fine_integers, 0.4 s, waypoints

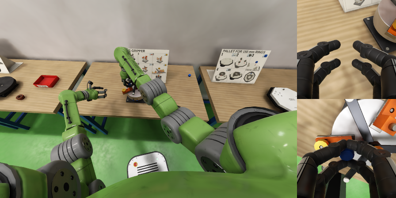R 650 24 165, 0 0 -100, 25 -97 0, 0, tips 19 -4 145, 18 5 145, -18 6 144, -18 -4 144. L 641 230 142, 61 -46 -64, -60 -80 0, 19, tips 18 18 147, 18 -18 147, -18 -18 147, -18 18 146. Base. Camera 103 -13 746, 55 -12 -83, -21 -98 0
64969,2403,16540,-31139,-3993,-17,0,1866,-426,14494,1842,547,14496,-1842,600,14437,-1842,-380,14386,64107,23000,14158,24869,-8344,11648,1948,1811,1757,14690,1842,-1791,14664,-1842,-1802,14652,-1842,1792,14637,0,0,0

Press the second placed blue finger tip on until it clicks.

65012,2337,16609,-31132,-3990,53,0,1861,2312,12643,1842,-3256,11689,-1842,-3130,11776,-1842,3294,11731,64136,22986,14140,24882,-8359,11643,1994,1816,1755,14694,1842,-1750,14669,-1842,-1835,14632,-1842,1801,14633,17,2,-1
